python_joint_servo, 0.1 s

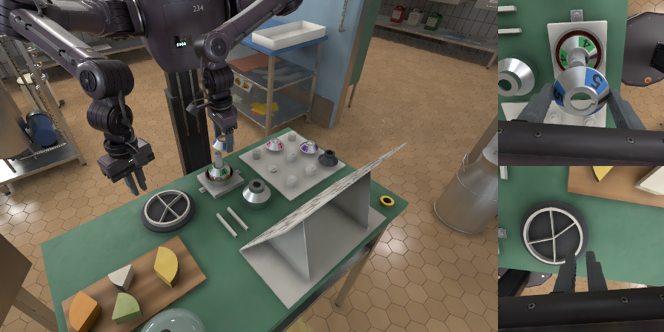R joints 114 45 -127 83 -72 18 104, 550 -323 1007, 1 0 -100, 39 -92 0, 13. L joints 106 2 -111 86 -71 18 85, 463 -44 999, 0 1 -100, -100 -2 0, 71. Torso joints 787. Base. Camera 1103 -301 1505, -66 36 -67, 48 88 0
right.servo_j([1.982, 0.777, -2.218, 1.453, -1.248, 0.317, 1.812])
right.gripper.move(0.013)
left.servo_j([1.857, 0.030, -1.941, 1.499, -1.237, 0.310, 1.491])
left.gripper.move(0.071)
torso.move(0.787)
base.move(0.000, 0.000, 0.000)

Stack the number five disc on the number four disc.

right.servo_j([1.982, 0.775, -2.216, 1.456, -1.249, 0.317, 1.816])
left.servo_j([1.823, -0.050, -1.948, 1.398, -1.228, 0.304, 1.610])
left.gripper.move(0.058)
